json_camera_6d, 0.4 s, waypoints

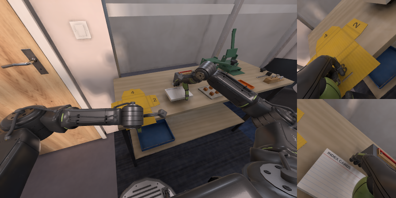R 204 -44 635, 0 74 68, -27 -65 71, 96, tips 15 -25 115, 21 119 116, 4 120 117, -13 120 113, -28 116 94. L -47 133 512, 1 76 65, 15 64 -75, 22, tips 16 -21 106, 17 -73 107, 6 -44 74, -10 -40 66, -21 -39 60. Base. Camera 1243, 0 -73 -68
{"right": {"position": [0.204, -0.044, 0.635], "rotation": [-0.964, 0.178, -0.199, -0.267, -0.653, 0.709], "gripper": 0.096, "thumb": [0.015, -0.025, 0.115], "index": [0.021, 0.119, 0.116], "middle": [0.004, 0.120, 0.117], "ring": [-0.013, 0.120, 0.113], "little": [-0.028, 0.116, 0.094]}, "left": {"position": [-0.047, 0.133, 0.512], "rotation": [0.989, -0.106, 0.105, 0.149, 0.643, -0.751], "gripper": 0.022, "thumb": [0.016, -0.021, 0.106], "index": [0.017, -0.073, 0.107], "middle": [0.006, -0.044, 0.074], "ring": [-0.010, -0.040, 0.066], "little": [-0.021, -0.039, 0.060]}, "base": [0.000, 0.000, 0.000]}

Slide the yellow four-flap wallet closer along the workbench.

{"right": {"position": [0.204, -0.045, 0.635], "rotation": [-0.964, 0.178, -0.198, -0.267, -0.653, 0.709], "gripper": 0.096, "thumb": [0.015, -0.016, 0.121], "index": [0.021, 0.108, 0.123], "middle": [0.004, 0.107, 0.124], "ring": [-0.013, 0.109, 0.120], "little": [-0.028, 0.105, 0.102]}, "left": {"position": [-0.049, 0.129, 0.506], "rotation": [0.989, -0.100, 0.110, 0.149, 0.634, -0.759], "gripper": 0.022, "thumb": [0.016, -0.021, 0.107], "index": [0.016, -0.073, 0.109], "middle": [0.006, -0.044, 0.074], "ring": [-0.010, -0.041, 0.066], "little": [-0.021, -0.039, 0.060]}, "base": [0.000, 0.000, 0.000]}
